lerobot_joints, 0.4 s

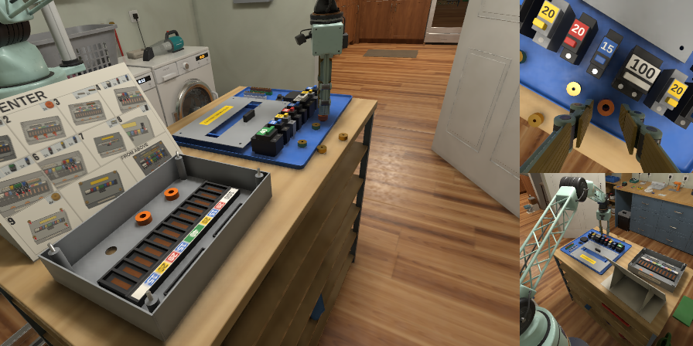R joints -23 65 56 0 59 -2, 979 411 941, 0 0 -100, -43 90 0, 48. Torso joints 220. Base. Camera 1305 -487 1312, -46 69 -55, 86 51 -9
{"j1.pos": -23.4, "j2.pos": 64.9, "j3.pos": 56.0, "j4.pos": 0.2, "j5.pos": 59.0, "j6.pos": -1.9, "grip.pos": 27, "t1.pos": 220.3, "forward.pos": 0.0, "left.pos": 0.0, "turn_left.pos": 0.0}

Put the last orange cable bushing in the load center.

{"j1.pos": -23.4, "j2.pos": 65.8, "j3.pos": 56.3, "j4.pos": 0.0, "j5.pos": 57.8, "j6.pos": -1.8, "grip.pos": 27, "t1.pos": 220.3, "forward.pos": 0.0, "left.pos": 0.0, "turn_left.pos": 0.0}
